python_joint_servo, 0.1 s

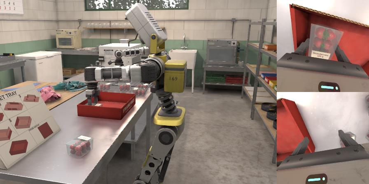R joints 115 72 -118 99 97 -85 25, 422 -399 151, 0 0 -100, 0 -100 0, 100. L joints 86 5 -101 72 -90 78 -112, 475 -22 54, 0 0 -100, 1 -100 0, 81. Torso joints 442. Base. Camera -241 1460 586, 25 -93 -26, -96 -26 0
right.servo_j([2.003, 1.260, -2.051, 1.720, 1.693, -1.486, 0.428])
right.gripper.move(0.100)
left.servo_j([1.504, 0.090, -1.760, 1.256, -1.575, 1.369, -1.956])
left.gripper.move(0.081)
torso.move(0.442)
base.move(0.000, 0.000, 0.000)

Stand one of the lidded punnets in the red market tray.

right.servo_j([2.002, 1.260, -2.051, 1.719, 1.693, -1.485, 0.428])
left.servo_j([1.501, 0.089, -1.761, 1.253, -1.576, 1.367, -1.958])
left.gripper.move(0.096)
